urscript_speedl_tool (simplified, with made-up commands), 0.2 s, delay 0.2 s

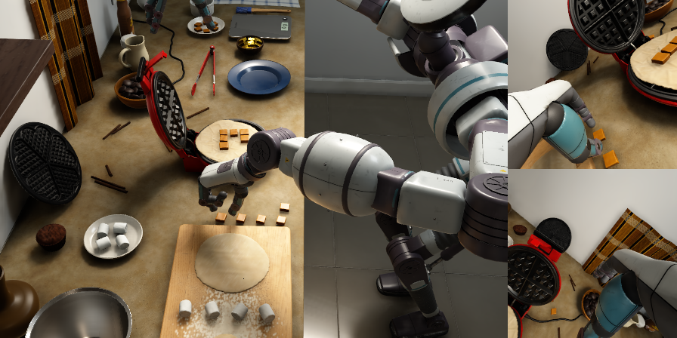R -184 686 1296, 0 100 0, -100 0 -9, 119, tips 21 -14 152, 30 130 154, 6 130 155. L -76 956 914, -2 100 1, 98 2 -21, 13, tips 22 -34 153, 23 -81 155, 9 -54 93. Camera 999, 0 67 74, 100 0 0

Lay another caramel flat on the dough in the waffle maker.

right: speedl(in_tool([0.000, 0.000, 0.000, 0.00, 0.00, 0.00]), a=5)
right: rq_move(0)
right: set_thumb([0.000, 0.000, 0.000])
right: set_index([0.000, 0.000, 0.000])
right: set_middle([0.000, 0.000, 0.000])
left: speedl(in_tool([-0.002, -0.008, 0.010, 0.00, 0.02, 0.20]), a=5)
left: rq_move(228)
left: set_thumb([0.000, 0.000, 0.000])
left: set_index([0.000, 0.000, 0.000])
left: set_middle([0.000, 0.000, 0.000])
